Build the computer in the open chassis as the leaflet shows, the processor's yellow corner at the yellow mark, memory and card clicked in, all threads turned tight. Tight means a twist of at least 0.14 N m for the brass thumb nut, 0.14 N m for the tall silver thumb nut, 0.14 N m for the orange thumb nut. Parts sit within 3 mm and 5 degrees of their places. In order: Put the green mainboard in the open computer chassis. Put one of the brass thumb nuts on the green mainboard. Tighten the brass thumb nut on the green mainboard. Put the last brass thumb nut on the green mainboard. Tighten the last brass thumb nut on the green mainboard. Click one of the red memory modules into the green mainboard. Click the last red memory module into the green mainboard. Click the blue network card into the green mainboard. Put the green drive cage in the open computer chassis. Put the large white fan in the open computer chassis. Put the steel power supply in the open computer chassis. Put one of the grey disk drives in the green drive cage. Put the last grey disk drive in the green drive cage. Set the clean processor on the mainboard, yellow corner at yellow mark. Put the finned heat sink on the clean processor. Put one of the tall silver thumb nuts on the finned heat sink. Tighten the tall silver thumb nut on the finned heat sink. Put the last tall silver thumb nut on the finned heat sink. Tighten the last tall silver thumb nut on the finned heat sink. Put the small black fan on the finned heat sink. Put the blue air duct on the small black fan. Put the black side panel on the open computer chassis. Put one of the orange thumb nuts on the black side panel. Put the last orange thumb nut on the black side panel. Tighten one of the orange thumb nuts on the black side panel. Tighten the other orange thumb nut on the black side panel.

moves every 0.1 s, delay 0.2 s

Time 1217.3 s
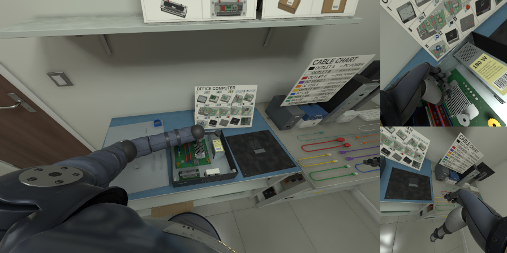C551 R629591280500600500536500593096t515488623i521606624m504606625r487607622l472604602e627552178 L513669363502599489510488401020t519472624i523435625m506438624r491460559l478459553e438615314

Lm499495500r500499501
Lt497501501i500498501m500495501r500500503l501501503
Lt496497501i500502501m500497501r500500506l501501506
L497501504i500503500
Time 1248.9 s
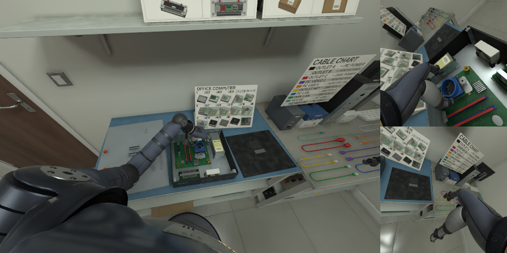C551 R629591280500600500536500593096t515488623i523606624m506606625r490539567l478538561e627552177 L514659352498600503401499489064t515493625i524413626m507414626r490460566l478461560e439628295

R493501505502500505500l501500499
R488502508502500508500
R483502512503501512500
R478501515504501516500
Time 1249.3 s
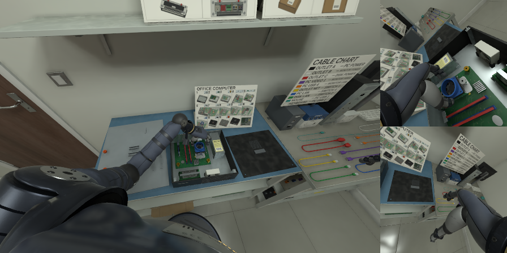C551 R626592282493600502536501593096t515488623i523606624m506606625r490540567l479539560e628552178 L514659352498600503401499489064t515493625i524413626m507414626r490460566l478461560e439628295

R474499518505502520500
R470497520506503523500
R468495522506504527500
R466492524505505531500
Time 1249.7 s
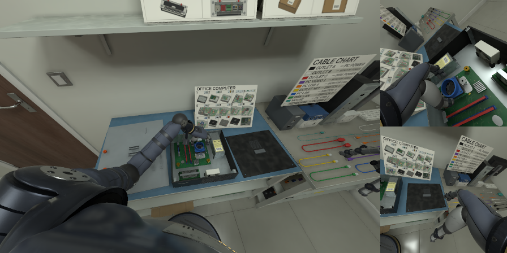C551 R614591289465593510538505592096t515488623i523606624m506606625r490540567l479539560e630553182 L514659352498600503401499489064t515493625i524413626m507414626r490460566l478461560e439628295

R466488526504507534500
R468483528504509537500
R472480530502512541500
R478477531500514544500
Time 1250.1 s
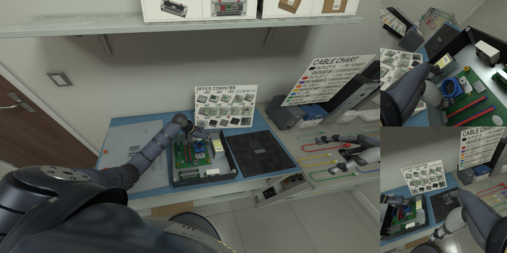C551 R597585301426564520542520589096t515488623i523606624m506606625r490540567l479539560e633554189 L514659352498600503401499489064t515493625i524413626m507414626r490460566l478461560e439628295

R485476533499515546500
R494477535497517548500e505512520 Le500500501
R504480538494519550500
R514484540492522553500
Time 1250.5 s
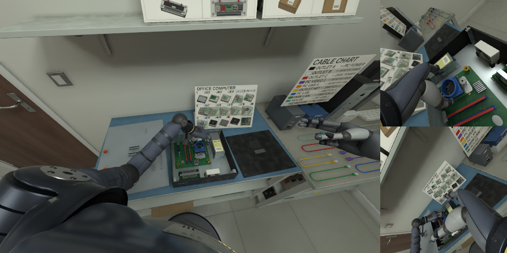C551 R590572316408506539537550579096t515488623i523606624m506606625r490540567l479539560e635557198 L514659352498600503401499489064t515493625i524413626m507414626r490460566l478461560e439628295

R525487542491525556500
R534495541489527559500
R541505538488529560500
R543516532488530559500
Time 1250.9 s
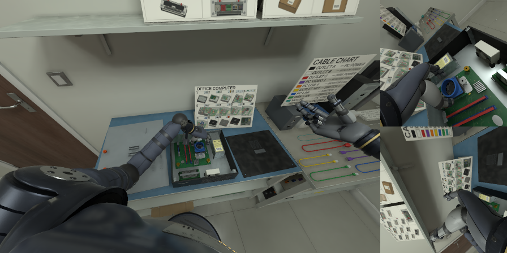C551 R601565336450450570505580560096t515488623i523606624m506606625r490540567l479539560e637565208 L514659352498600503401499489064t515493625i524413626m507414626r490460566l478461560e439628295

R541526524487530557500
R537533516488529554500
R532533509489529550500
R529529504492530546500
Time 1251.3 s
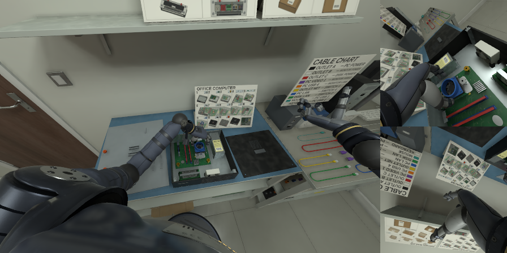C551 R623575347530456585461575553096t515488623i523606624m506606625r490540567l479539560e636573218 L514659352498600503401499489064t515493625i524413626m507414626r490460566l478461560e439628295

R527522501495530543500
R524520501497531544500
R518522504498531548500
R505529507498530552500
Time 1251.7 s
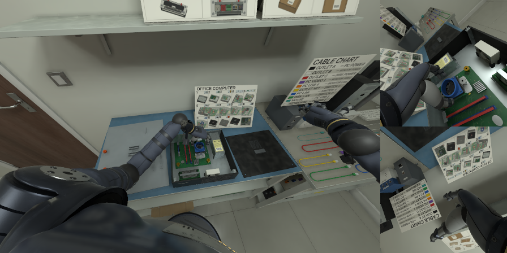C551 R637589348579503561445547569096t515488623i523606624m506606625r490540567l479539560e633580227 L514659352498600503401499489064t515493625i524413626m507414626r490460566l478461560e439628295

R491535509498526552500e483523533
R480535509497522550500e480525530
R473533507495519546500e480522527
R470528506494516541500e481518523
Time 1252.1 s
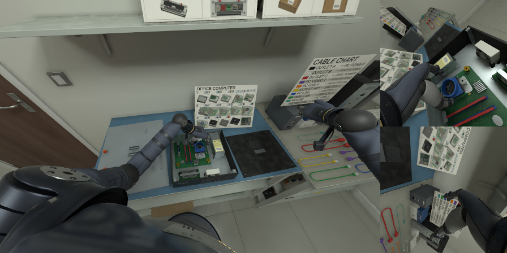C551 R634605350569567527455510589096t515488623i523606624m506606625r490540567l479539560e626590241 L514659352498600503401499489064t515493625i524413626m507414626r490460566l478461560e439628295

R470523506494513536500e482516519
R472518506495510532500e484514516
R475515505496507527500e486513512
R480511504497505521500
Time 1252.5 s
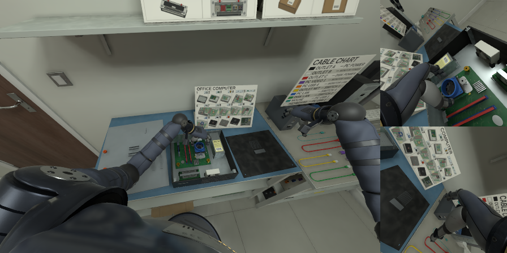C551 R619617352525596510473497596096t515488623i523606624m506606625r490540567l479539560e618597250 L514659352498600503401499489064t515493625i524413626m507414626r490460566l478461560e439628295

R485507504498504515500
R490505502499503510500
R495503501499501505500
R498501500500500502500
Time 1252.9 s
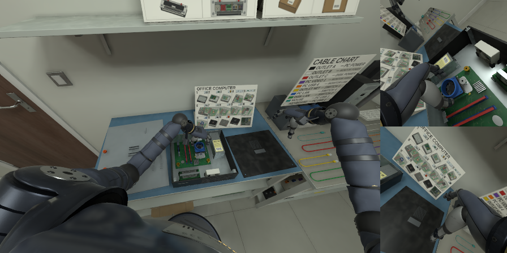C551 R611621353501600505480495598096t515488623i523606624m506606625r490540567l479539560e615600253 L514659352498600503401499489064t515493625i524413626m507414626r490460566l478461560e439628295

hold
hold
R500499500
hold
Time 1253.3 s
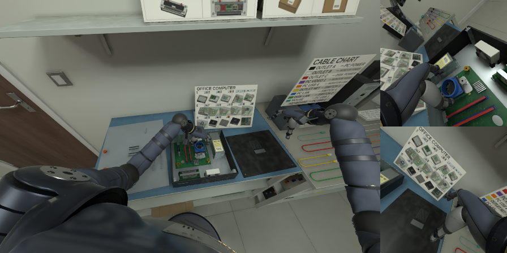C551 R611621353499600505480495598096t515488623i523606624m506606625r490540567l479539560e614600253 L514659352498600503401499489064t515493625i524413626m507414626r490460566l478461560e439628295

Rt500502501i500496501m500498500
R500504500t500510501i500486501m500489500 L500498500
R500510500t500511501i501486501m500488500 L500496500
R500520500t500514501i501489500m500488500 L497492497
R500528500t500512500i500489500m500488500 L492488493500498500500
R500538500t500512500i500489500m500488500 L484487486500496499500e487504487
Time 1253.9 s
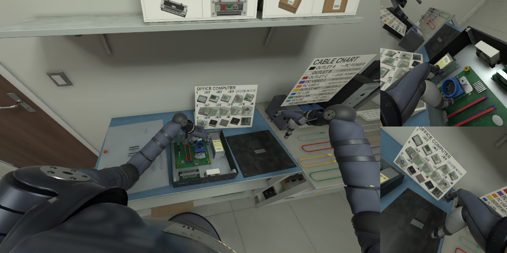C551 R611624353499600505480495598081t515498624i524592626m506596625r490540567l479539560e614601252 L514658352498600503401499489064t515493625i524413626m507414626r490460566l478461560e438628295

R500545500t500512500i500489500m500488500 L475487480500495499500e480505480
R499549499t500511500i500489500m500488500 L468488474500494500500
R499549500t500510500i500495500m500489500 L463490470499492500500
R500550500t500503500i500495500m500495500 L460491468499491500500
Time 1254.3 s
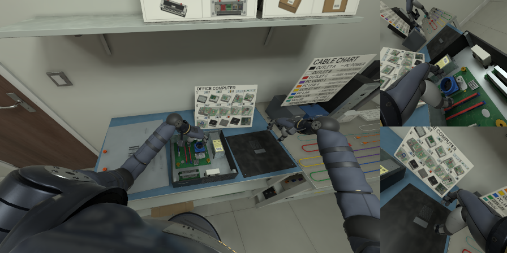C551 R611642353499600505480495598052t515513625i524579626m506581625r490540567l479539560e610607250 L506652345499600503402500483064t515493625i524413626m507414626r490460566l478461560e429629287

R500549500t500502500m500497500 L459492468499492500500e465497461
R500543500 L460492467499492500500e467494458
R500537499t501512497i499493498m500493498r500500498l500501499 L460492467499492500500e468490455
R500526499t500502500i500499500m500499500r500500499l500501500 L460492467499491500500e469486453
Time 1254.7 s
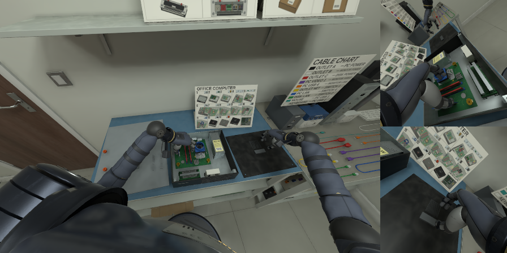C551 R611663353499600505480495598039t515519625i524572626m506573625r490540567l479539560e604612250 L489648332500600502405500470064t515493625i524413626m507414626r490460566l478461560e414628269

R500517500t499500500i500501500 L460492468499491500500e472483450
R500508500t499496501r500500501l500500501 L464493471499493500500e478482452
L469495475499494500500
L478496482499495500500
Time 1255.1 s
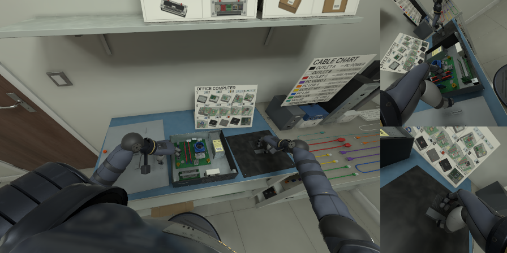C551 R611674353499600505480495598034t515522624i524571625m506571625r490540566l479540559e602613252 L472644317500600502409501458064t515493625i524413626m507414626r490460566l478461560e402621248

L486497488499497500500
L493499495
L497500499
hold
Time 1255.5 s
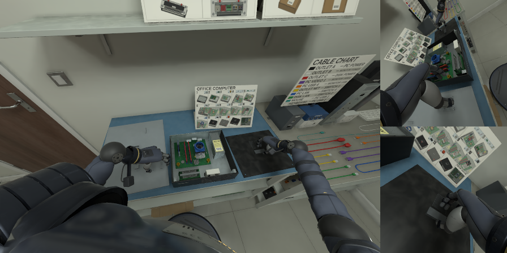C551 R611674353499600505480495598035t515522624i524571625m506571625r490540566l479539560e602614252 L463643310500600501412501453064t515493625i524413626m507414626r490460566l478461560e399616238

hold
hold
R501503500
R501506500
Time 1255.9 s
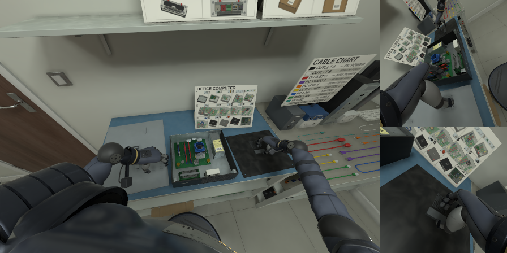C551 R611674353499600505480495598035t515522624i524571625m506571625r490540566l479539560e602614252 L463643310500600500412500453064t515493625i524413626m507414626r490460566l478461560e399616238

R500510500
R499513499
R499512499
R500508500
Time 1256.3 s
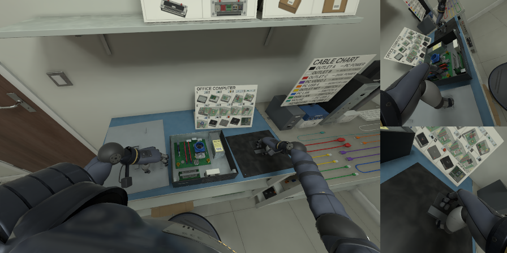C551 R611678353499600505480495598035t515522624i524571625m506571625r490540566l479539560e600614252 L463643310500600500412500453064t515493625i524413626m507414626r490460566l478461560e399616238

R501504500
hold
hold
hold
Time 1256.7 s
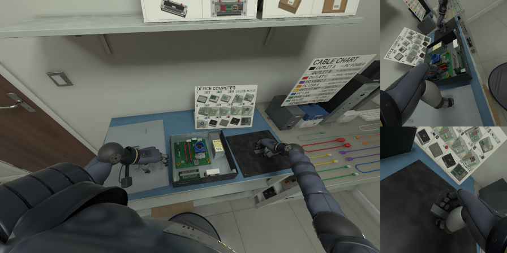C551 R611680353499600505480495598035t515522624i524571625m506571625r490540566l479539560e600614253 L463643310500600500412500453064t515493625i524413626m507414626r490460566l478461560e399616238

hold
Rt500505500i500495500m500495500
hold
Rt500505500i500495500m500495500
Rt500504500i500495500m500495500
Rt500504500i500495500m500495500
Rt500504500i500497500m500499500
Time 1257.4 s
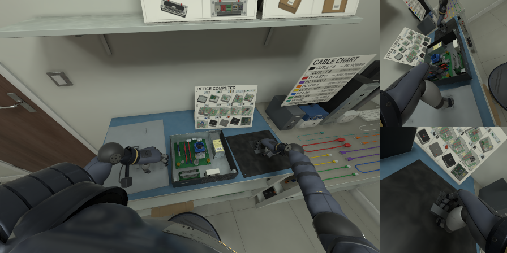C551 R611680353499600505480495598025t515526624i524566625m506566625r490540566l479539560e600614253 L463643310500600500412500453064t515493625i524413626m507414626r490460566l478461560e399616238

Rt499500500i500499500m500499500
Rt501509498i499495499m500495498r500500499l500500499
Rt502519494i499490497m500490496r500500497l501500497
Rt503525491i498486495m500487494
R499499500t502524491r500500497
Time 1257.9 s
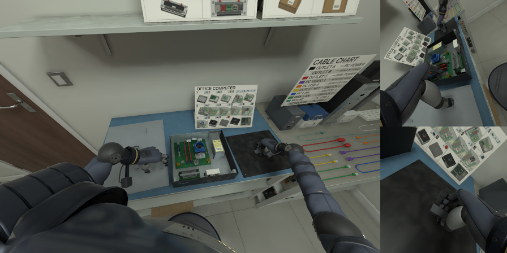C551 R611680353499600505480495598020t515529624i524564626m506564625r490540565l479539559e600614253 L463643310500600500412500453064t515493625i524413626m507414626r490460566l478461560e399616238

R499497500t502524491i498486495m499487494r500500497l501500497
R499490500m499487495
R499480500r500500497
R496467500r500500497l500500498
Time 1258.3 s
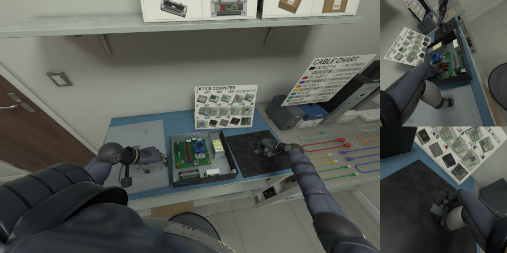C551 R610679352499600505480495598018t515530624i524563625m507563625r490540561l479539555e600614252 L463643310500600500412500453064t515493625i524413626m507414626r490460566l478461560e399616237

R492456499
R486452498501501500500r500501497l500500498
R480451497
R473457496
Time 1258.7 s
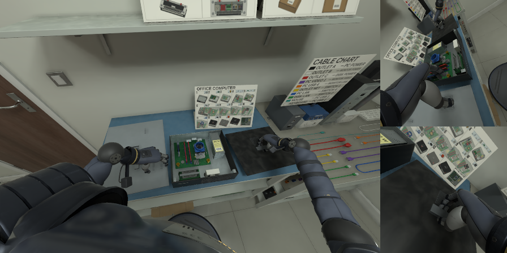C551 R607664352500600505481495598018t515530624i524563625m507564626r490540559l479540553e604613248 L463643310500600500412500453064t515493625i524413626m507414626r490460566l478461560e399616238

R466466495r499501499l500501499
R459477493
R453486492501501501500
R449492492t504524492m498486494r500501499l500501499
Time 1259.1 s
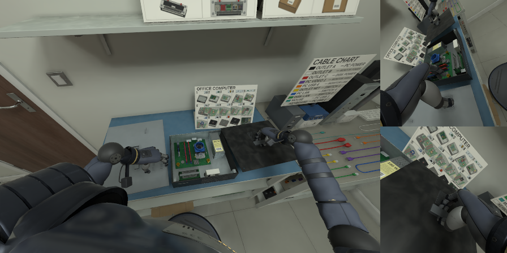C551 R593650350500600506481495598018t515530624i524563625m507563626r490541557l478540552e604614245 L463643310500600500412500453064t515493625i524413626m507414626r490460566l478461560e399616237

R447496492
R447497492
R446498491501501500500
R446497491 L500500499
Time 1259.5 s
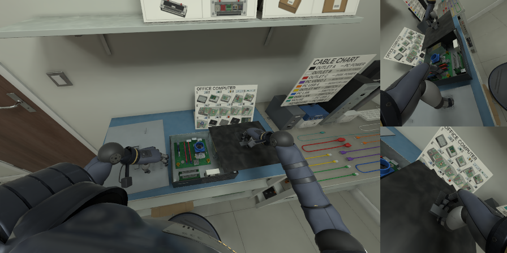C551 R571648347499600506482494598018t516529624i524563625m505562626r490542556l478541551e597620245 L463643310500600500412500453064t515493625i524413626m507414626r490460566l478461560e399616238

R447497491
R447497491t501525491m500489495r500501500
R447498491501501501500e476508506
R447499491e480505508
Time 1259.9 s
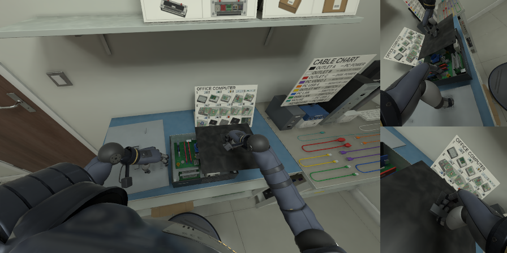C551 R548648343499600507483493598018t517529624i524563625m505562626r490542556l478541551e586626246 L463643310500600500412500453064t515493625i524413626m507414626r490460566l478461560e399616237

R448501491e477505508
R452504492e473506505
R459506493501501500500e474506502
R469507494
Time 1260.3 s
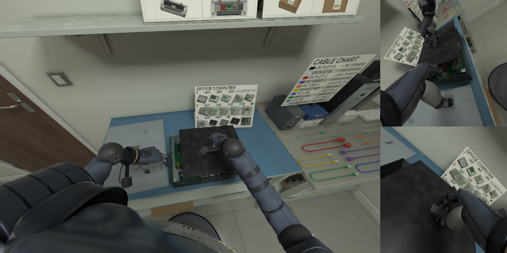C551 R526650339499600508484492598018t516529624i524563625m506562626r490543556l478541551e575628249 L463643310500600500412500453064t515493625i524413626m507414626r490460566l478461560e399616237

R479505496
R489502497
R496500498
R499498499
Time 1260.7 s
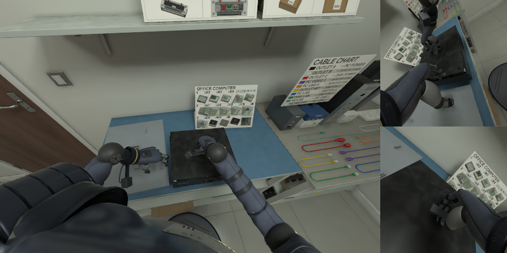C551 R516653337499600508486492599018t516529624i524563625m506562626r490543556l478541551e569630249 L463643310500600500412500453064t515493625i524413626m507414626r490460566l478461560e399616237

hold
hold
hold
hold
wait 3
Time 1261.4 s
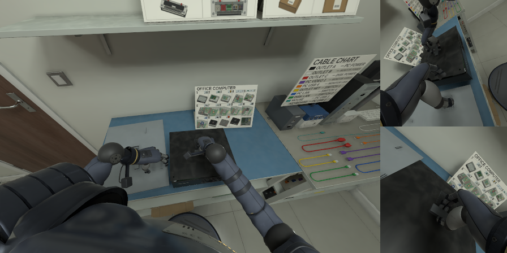C551 R516653337499600508485492599018t516529624i524563625m506562626r490543556l478541551e568630249 L463643310500600500412500453064t515493625i524413626m507414626r490460566l478461560e399616237

R500498500
R500499500500499500500
R500499500
R500499500500499499500
R500499500500499499500t501525491m500488494
hold
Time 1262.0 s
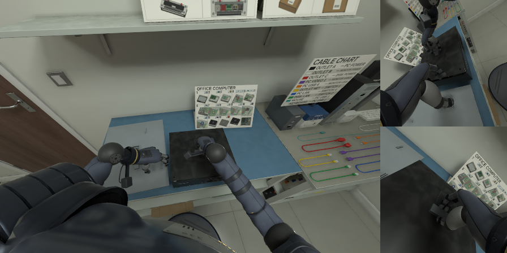C551 R516653338500600508484492598018t516529624i524563625m506562626r490543556l478541551e569629249 L463643310500600500412500453064t515493625i524413626m507414626r490460566l478461560e399616237

R500498500500499500500
hold
R501498499
hold
